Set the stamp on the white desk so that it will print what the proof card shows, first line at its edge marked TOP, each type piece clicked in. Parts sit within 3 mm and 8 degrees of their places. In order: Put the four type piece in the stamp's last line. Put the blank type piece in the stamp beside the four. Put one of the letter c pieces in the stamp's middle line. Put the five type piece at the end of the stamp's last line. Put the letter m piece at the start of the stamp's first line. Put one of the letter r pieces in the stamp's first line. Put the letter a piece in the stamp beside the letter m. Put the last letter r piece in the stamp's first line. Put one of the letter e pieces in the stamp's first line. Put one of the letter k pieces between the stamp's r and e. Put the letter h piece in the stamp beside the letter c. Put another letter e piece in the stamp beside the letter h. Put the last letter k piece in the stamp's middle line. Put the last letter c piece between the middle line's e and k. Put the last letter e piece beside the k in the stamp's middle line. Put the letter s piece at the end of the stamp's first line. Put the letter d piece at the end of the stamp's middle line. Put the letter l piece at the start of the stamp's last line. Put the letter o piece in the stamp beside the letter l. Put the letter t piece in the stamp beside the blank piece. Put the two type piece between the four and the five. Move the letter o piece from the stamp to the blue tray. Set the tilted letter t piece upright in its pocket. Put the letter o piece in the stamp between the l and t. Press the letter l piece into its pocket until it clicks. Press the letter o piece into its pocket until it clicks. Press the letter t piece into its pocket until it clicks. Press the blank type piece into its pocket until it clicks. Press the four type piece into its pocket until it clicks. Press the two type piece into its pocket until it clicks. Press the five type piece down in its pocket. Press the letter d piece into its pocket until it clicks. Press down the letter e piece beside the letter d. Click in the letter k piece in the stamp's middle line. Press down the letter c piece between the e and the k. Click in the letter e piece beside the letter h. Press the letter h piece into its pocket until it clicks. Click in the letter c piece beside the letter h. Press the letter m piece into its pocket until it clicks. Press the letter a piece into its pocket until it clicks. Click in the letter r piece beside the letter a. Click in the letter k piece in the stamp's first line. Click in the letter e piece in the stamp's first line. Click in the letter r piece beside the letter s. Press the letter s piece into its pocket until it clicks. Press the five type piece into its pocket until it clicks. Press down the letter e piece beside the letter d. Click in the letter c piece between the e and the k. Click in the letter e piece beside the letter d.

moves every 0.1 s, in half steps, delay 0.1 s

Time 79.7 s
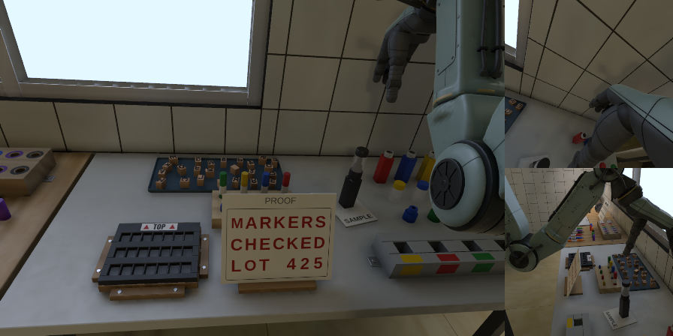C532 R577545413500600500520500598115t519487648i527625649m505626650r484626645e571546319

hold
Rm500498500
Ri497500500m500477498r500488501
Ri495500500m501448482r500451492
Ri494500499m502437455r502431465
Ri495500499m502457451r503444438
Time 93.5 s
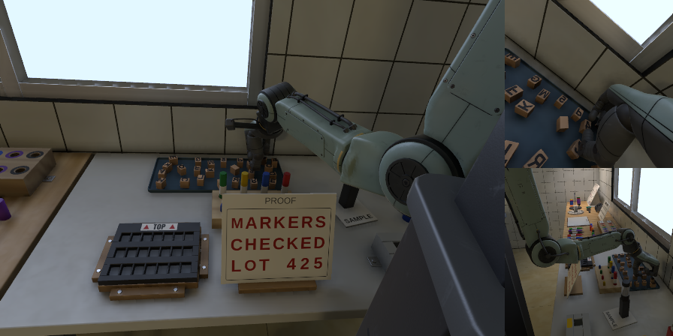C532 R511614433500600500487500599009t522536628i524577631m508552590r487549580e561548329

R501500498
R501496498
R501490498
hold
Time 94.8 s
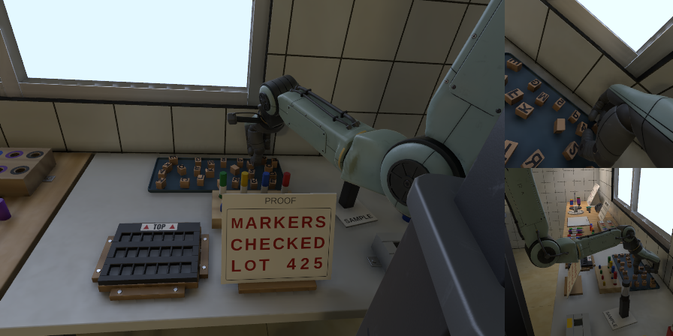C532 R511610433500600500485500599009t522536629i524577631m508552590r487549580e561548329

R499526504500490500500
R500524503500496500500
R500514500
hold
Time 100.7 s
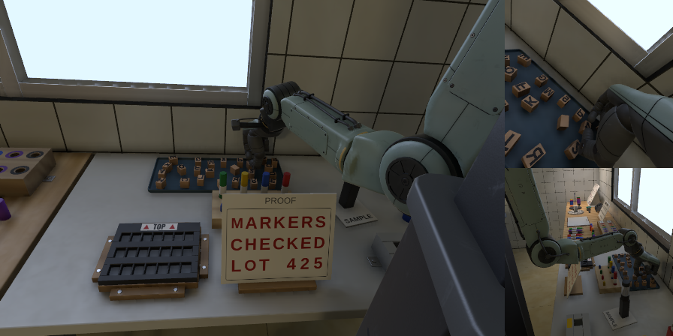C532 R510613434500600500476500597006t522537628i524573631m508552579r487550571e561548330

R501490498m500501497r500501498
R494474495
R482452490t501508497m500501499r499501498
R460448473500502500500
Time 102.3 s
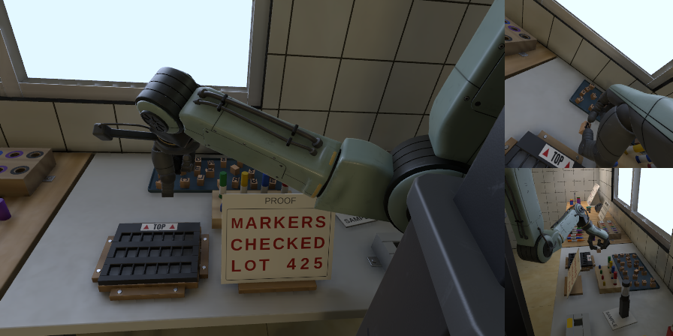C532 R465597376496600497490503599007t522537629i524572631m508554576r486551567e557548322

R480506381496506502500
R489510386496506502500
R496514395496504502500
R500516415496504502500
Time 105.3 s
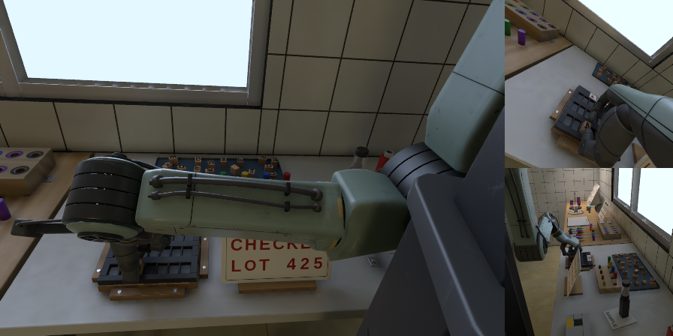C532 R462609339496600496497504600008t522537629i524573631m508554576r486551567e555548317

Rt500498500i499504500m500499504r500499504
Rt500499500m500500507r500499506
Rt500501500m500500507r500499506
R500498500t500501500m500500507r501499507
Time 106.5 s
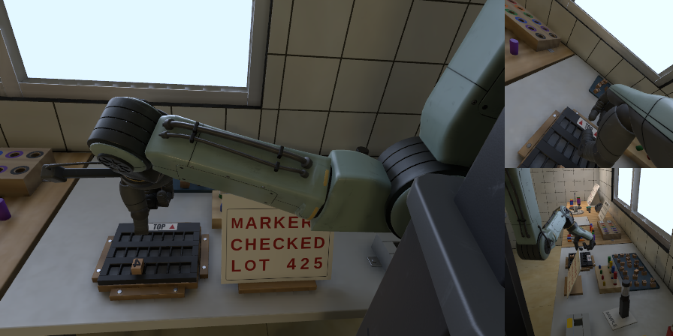C532 R460601362501600496483504598010t522536629i523577631m508552590r487549580e554548320

R521498628505478497500
R533500625507478495500
R547504622505478494500
R557506614505478494500
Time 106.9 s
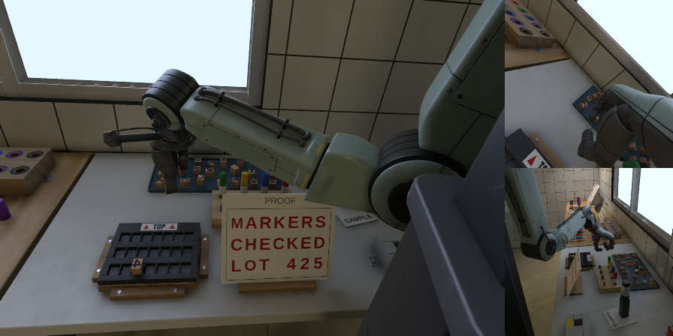C532 R465601390505600499466503594010t522536629i523577631m508552590r487549580e553548324

R568508605505478497500
R577512597505478497500
R585514588507478495500
R587518577507478495500
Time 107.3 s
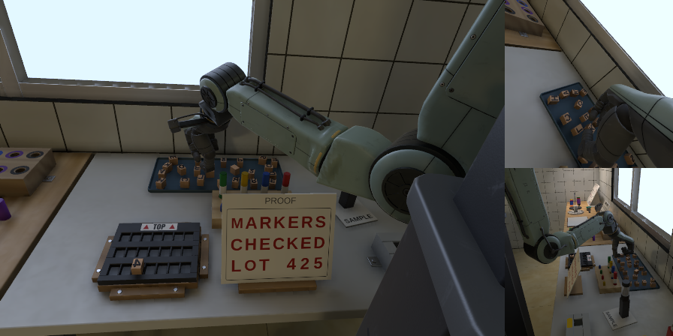C532 R481603413509600503451502587010t522536629i523577631m508552590r487549580e557548328

R582522564507480495500
R573528551505482497500
R549534530504488498500
R525538514
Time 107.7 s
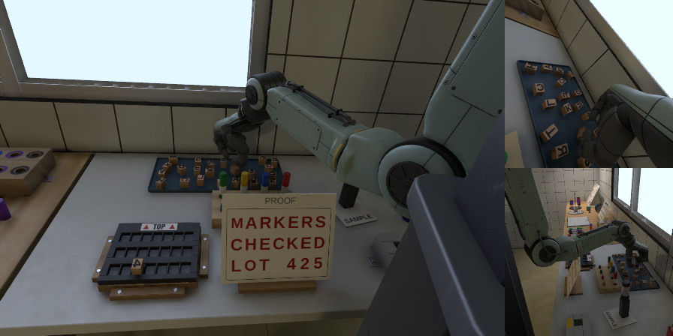C532 R498608426510599507439500579010t522536629i523577631m508552590r487549580e560548328

R509528505501498498500
R502514501
hold
hold
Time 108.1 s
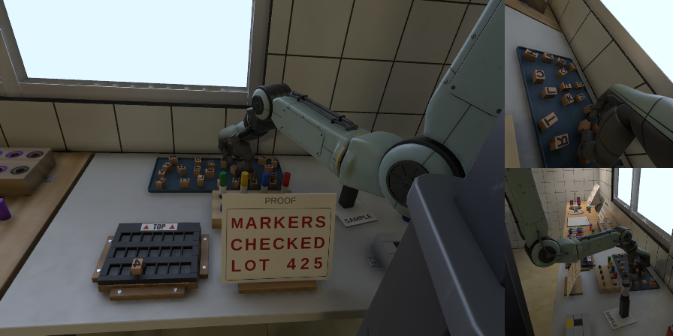C532 R500613427511599508437500578010t522536629i523577631m508552590r487549580e561548329

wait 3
Rt500503500i501496500
Rt500504500i501494500
Rt500504500
Rt500498500i500499499
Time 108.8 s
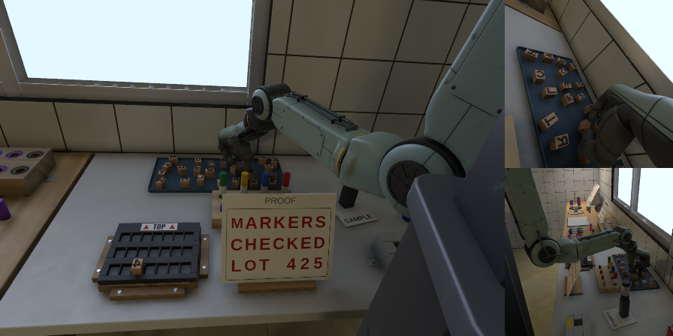C532 R500613427511599509437500578006t522538629i524574631m508552590r487549580e561548329

Rt500501498i500497497m500500499r500500499
Rt501504497i501494497m500500496r500500496
Rt501507497i501493497
Rm500500496r500500496
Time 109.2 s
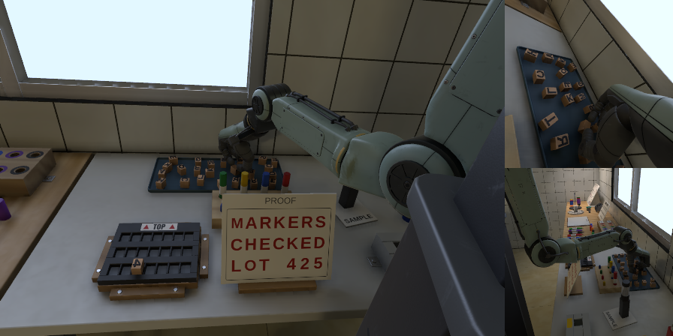C532 R500613427511599508437500578007t522537628i524573630m508552588r487549578e561548329

Rt501508497i502492497m500500496r500500497
Rm500500496r500500497
Ri501493497m500500496r500501497
hold
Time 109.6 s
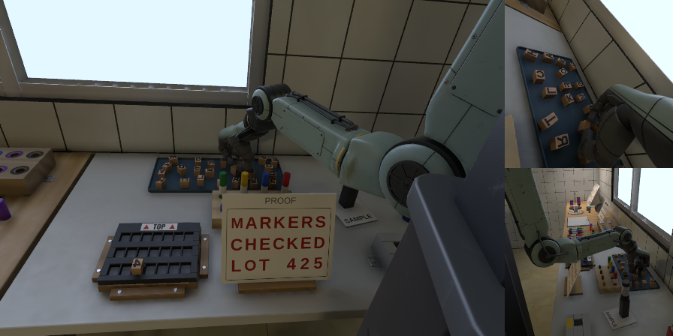C532 R500613427511599509437500578006t522537629i525572631m508552582r487549573e561548329

Rm500500496r500501497
R500496500
R500490500m500501497r500501497
R493474496500496500500
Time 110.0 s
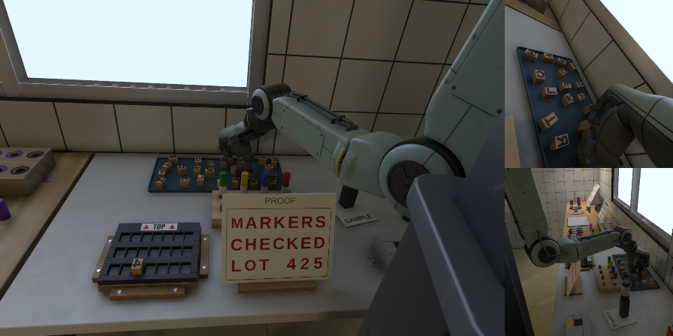C532 R500613427511599508437500578006t522537629i524572631m508553578r487550570e561548329

R481454488500490500500
R459450471500474500500
R430462452498454499500
R415476436498442499500
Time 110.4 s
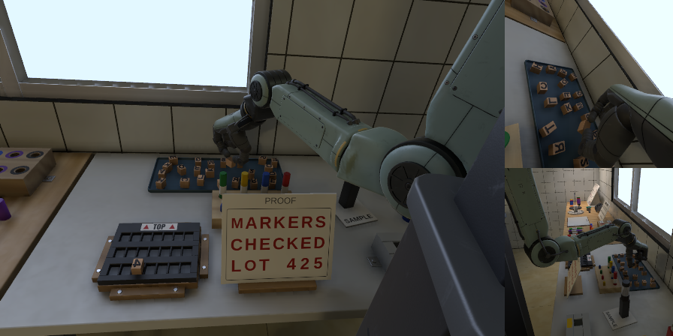C532 R495605424510599510430500571007t522537629i524572631m508553576r487551568e561548328

R412482425497436500500
R418486417497434500500
R426486411497434500500
R435488405496434499500
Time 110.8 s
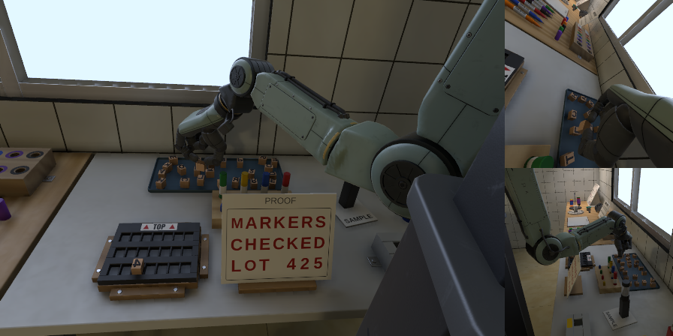C532 R476600408506599513405502532007t522537629i524572631m508553576r487551568e558548330

R443492402496432499500
R453494400497430500500
R462494398497430500500
R474496397497430497500
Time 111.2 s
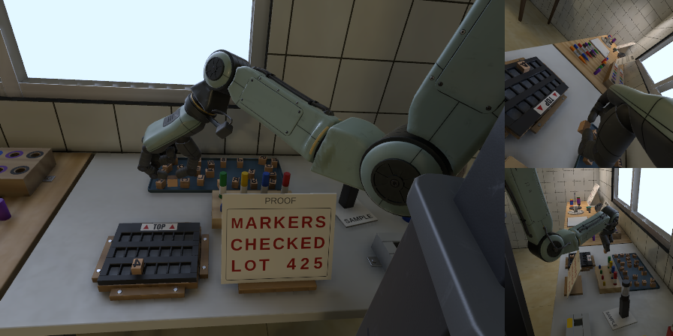C532 R465598390501599514401503488007t522537629i524572631m508553576r487551568e554547331

R482498399497430497500
R491500401498428499500
R498500405498428499500
R507502410497428497500
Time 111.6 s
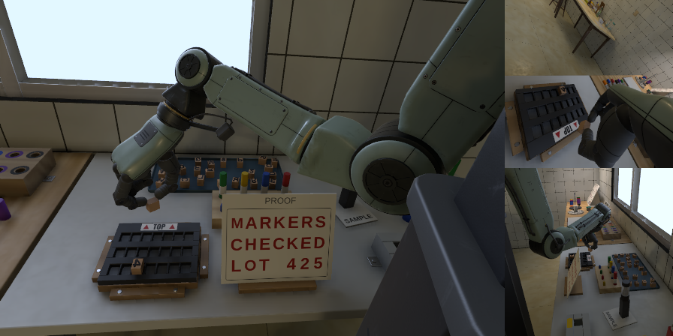C532 R459597365495599513425505433007t522537629i524572631m508553576r487551568e550547331

R513506416497428497500
R518510425498430499500
R520512438500436497500
R518516455500448497500
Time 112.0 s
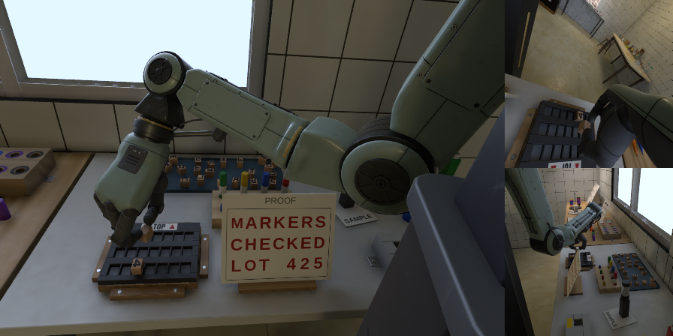C532 R461598346490599509471506405007t522537629i524572631m508553576r487551568e546546330

R514518469498462499500
R509516481498478499500
R504512493
R501508498498498499500
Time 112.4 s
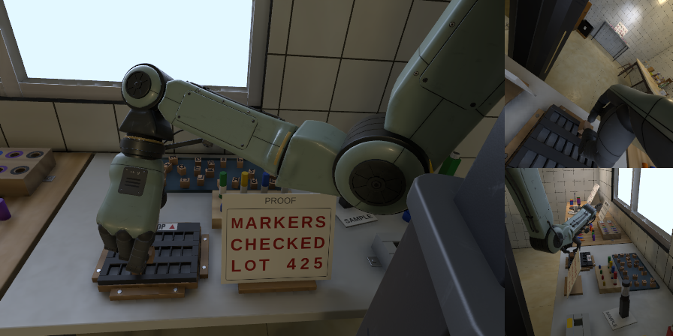C532 R464602338488599506500506400007t522537629i524572631m508553576r487551568e544546329

hold
hold
hold
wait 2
R500504503500500503500
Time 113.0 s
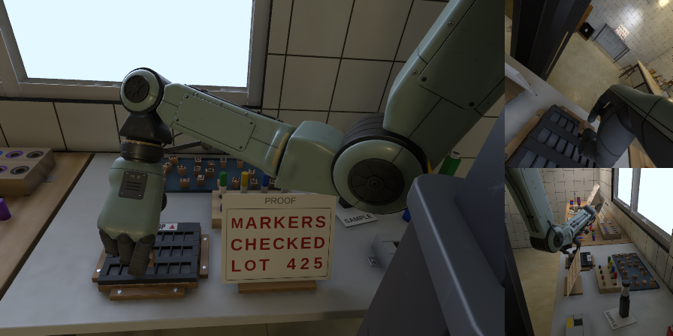C532 R464603338489599506501506400007t522537629i524572631m508553576r487551568e543546329

R500510503
R500516500500500503500
R500518500
R500518500
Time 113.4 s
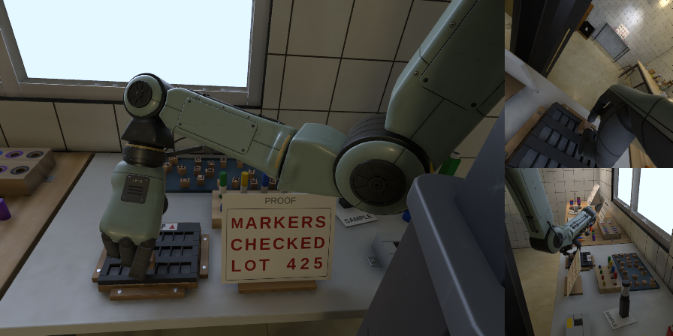C532 R464606338487599506501506400007t522537629i524572631m508553576r487551568e544546329

R500514500
R500510500
R500508500
hold
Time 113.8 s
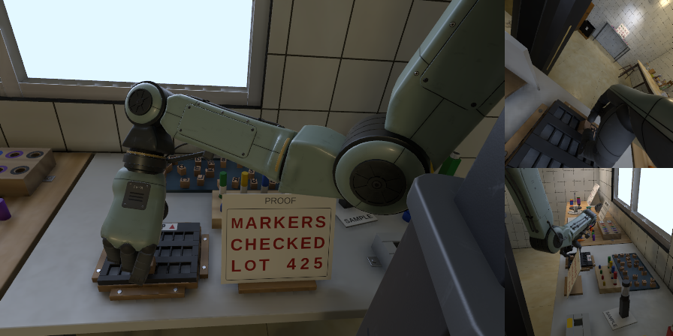C532 R464608338487599506501506400007t522537629i524572631m508553576r487551568e544546329

hold
hold
Rt500504498i501496498
Rt499500500i500499500
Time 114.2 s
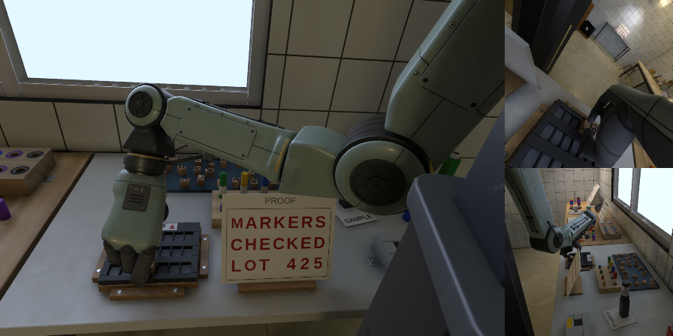C532 R464609338487599506501506400007t522537629i524572631m508553576r487551568e544546329

Rt500499500i500501500
hold
Rt501498500i500502500
Rt500498500i499504500m500499506r500498505
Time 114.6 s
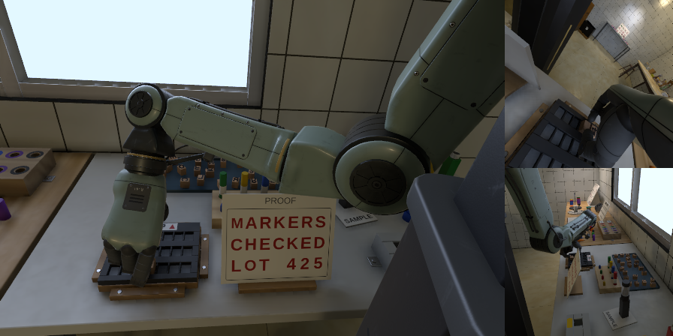C532 R464609338487599506501506400008t522536629i524573631m508553576r487551568e544546329

Rt500500499m500500507r500497507
Rt500501500m500500507r500498508
R500496500m500500507r500500506
R500490500m500499506r500500504
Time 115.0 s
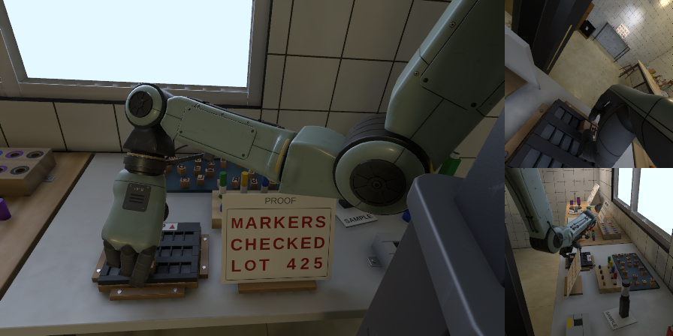C532 R464609338487599506501506400010t522536629i523577631m508553583r487548575e544546329

R502480513499508502500r500500503
R502470534499522502500
R504470559499540504500
R505478582500554506500
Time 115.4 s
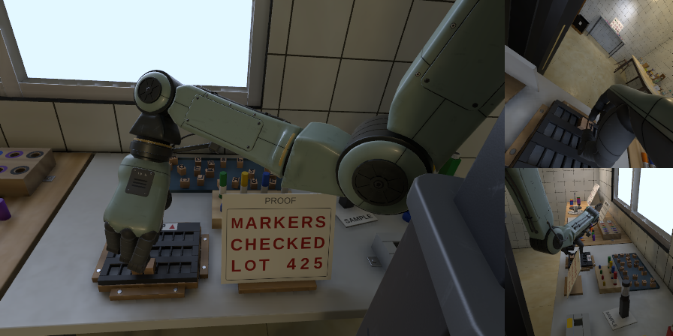C532 R464603344486599507489505401009t522536629i523577631m508552589r487548580e545546330

R507486594500562506500
R506492599500566506500
R505498600502566507500
R503502599505566507500
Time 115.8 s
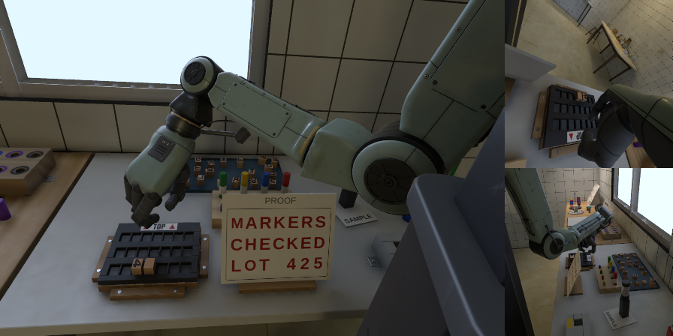C532 R466601365487598513444503417009t522536629i523577631m508552589r487548580e551547331

R505506597505566507500
R506508599506566505500
R505512600506568505500
R502516598507566504500
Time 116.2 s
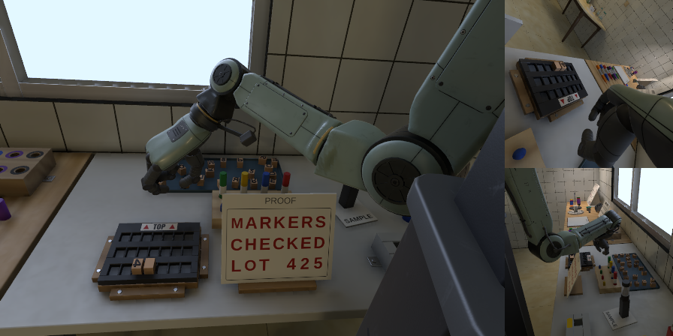C532 R467602387491598520411502455009t522536629i523577631m508552589r487548580e555548331

R502522592507560504500
R501526584509554502500
R501532562507542501500
R501538533504522501500
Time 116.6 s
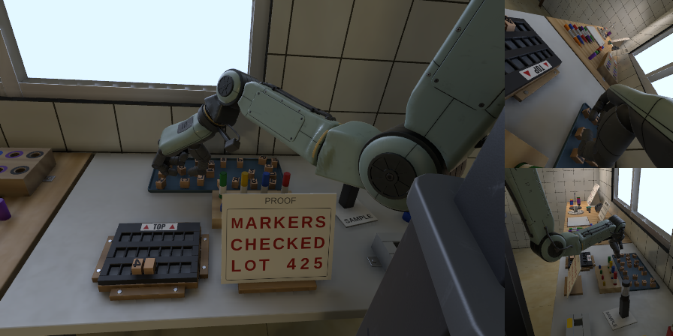C532 R468607407500597526400501497009t522536629i523577631m508552589r487548580e555547332

R499532510504508501500
R499520502
hold
R500502500
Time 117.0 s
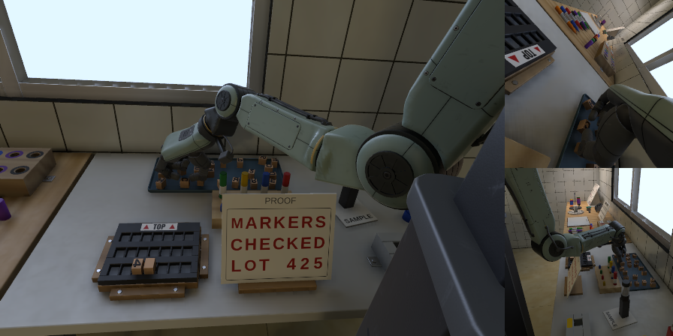C532 R468613409501596527400500504009t522536629i523577631m508552589r487548580e554547333

R500502500500500500500
hold
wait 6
R500498500t500502500i501497500
Rt500504500i501494500
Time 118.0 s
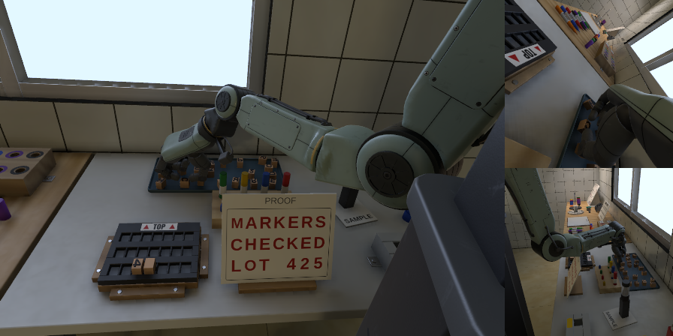C532 R468613409501596527400500504009t522536629i523577631m508552589r487548580e554547333

hold
Rt500498500i500499500
Rt500501498i500497498r500500499
Rt500503498i500496497m500500497r500500497
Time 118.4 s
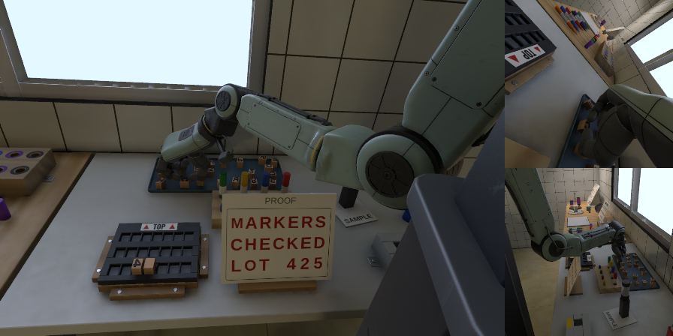C532 R468613409501596527400500504006t522537629i524573631m508552589r487548580e554547333

Rt500503499m500500496r500500496
Rt501505498i501495498m500500496r500500496
Rm500500496r500500497
Rt501506498i501494498m500500496r500500497
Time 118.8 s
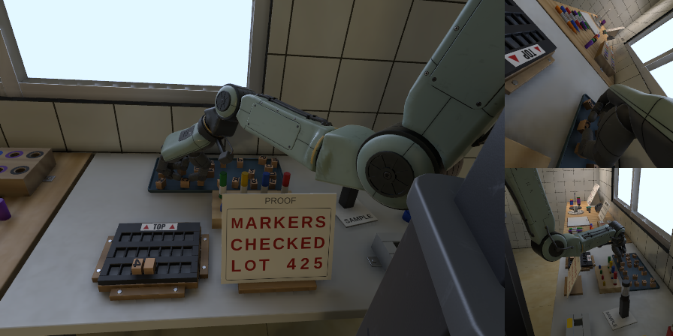C532 R468613409501596527400500504006t522537629i524573631m508552585r487548575e554547333

Rt500507497m500500496r500501497
Ri501493497m500500496r500501497
R502498501t500508497i501492496r500501497
R502492501t501508497m500501497r500501497
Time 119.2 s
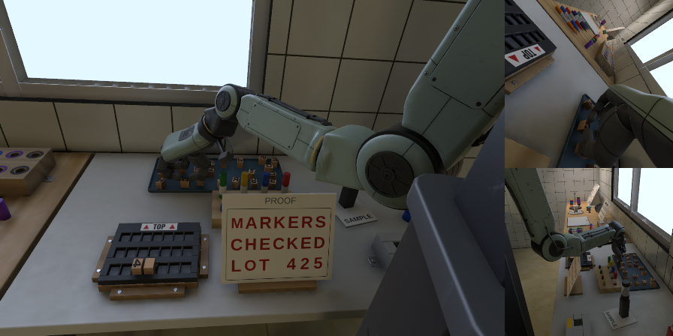C532 R468613409501596527400500504006t522537629i524573631m508552579r487549571e554547333

R501482498
R501464493500506500500m500501498r500501498
R502448483500512500500
R505454467500524500500
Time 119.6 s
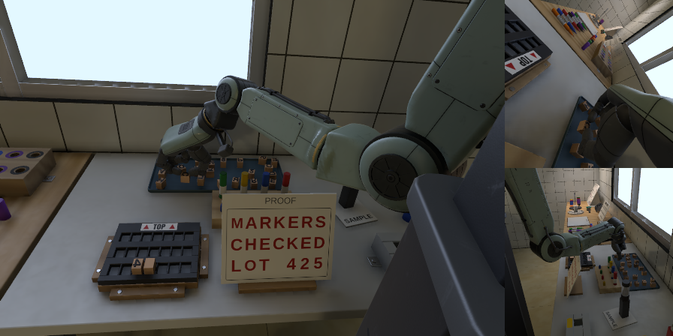C532 R468609409501596527400500505007t522537629i524572631m508553577r487550568e555547332

R508468454498534499500
R511480448498538499500
R511484448498538499500
R509488447498538499500
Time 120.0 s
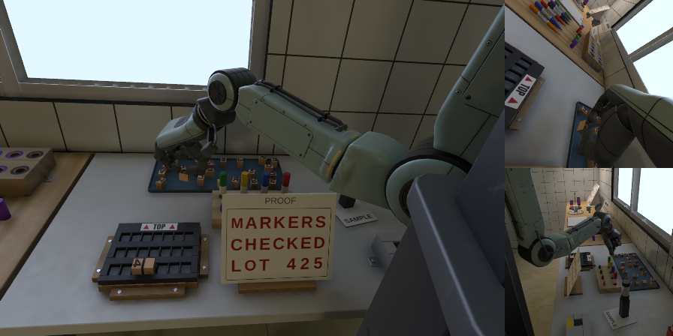C532 R471600398509596525405500532007t522537629i524572631m508553576r487551568e560549324

R509490447498540499500
R511492445497540500500
R509492444497542500500
R512494441497544500500
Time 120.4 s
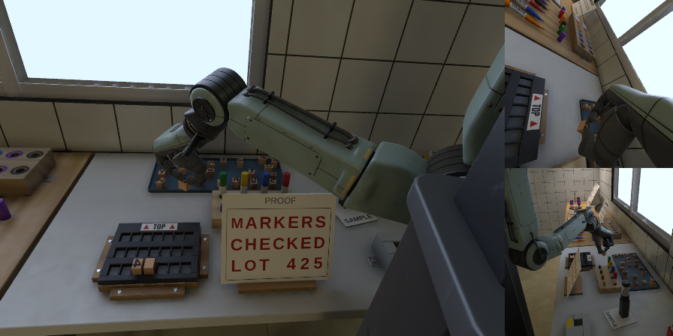C532 R473598386516597520419501559007t522537629i524572631m508553576r487551568e566549319

R510494440497546500500
R513498434496548499500
R513500431496552499500
R515502428497554500500
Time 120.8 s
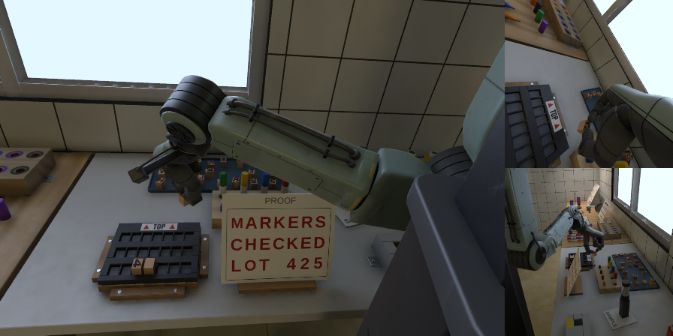C532 R476597372521597512445502584007t522537629i524572631m508553576r487551568e567549318

R514504427497554500500
R514510433496552499500
R513514440496546499500
R510520453496534499500
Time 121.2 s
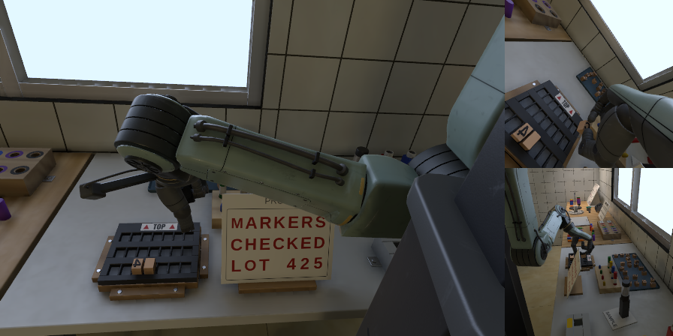C532 R480598356523597502482502598007t522537629i524572631m508553576r487551568e563549318

R507522468496524499500
R503516484
R500510494
hold
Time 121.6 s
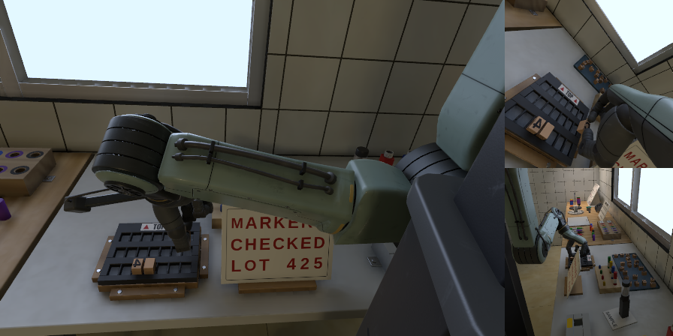C532 R481602350523597498497503600007t522537629i524572631m508553576r487551568e559549318

R500502500
hold
R500500500500502500500
hold
hold
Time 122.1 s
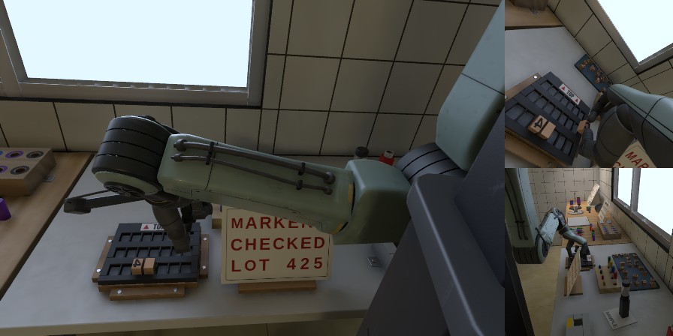C532 R481602350523597497497504600007t522537629i524572631m508553576r487551568e559549318

hold
R502504501500498497500
R502510501502498494500
R500516500
R500518500
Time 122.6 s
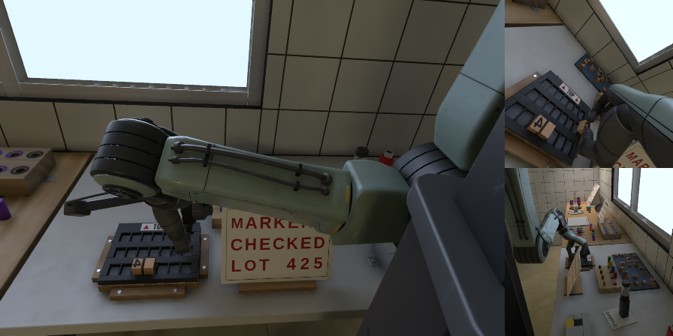C532 R481603350525597498497503600007t522537629i524572631m508553576r487551568e558549318

R502518501
R500516500
R500512500
R500506500
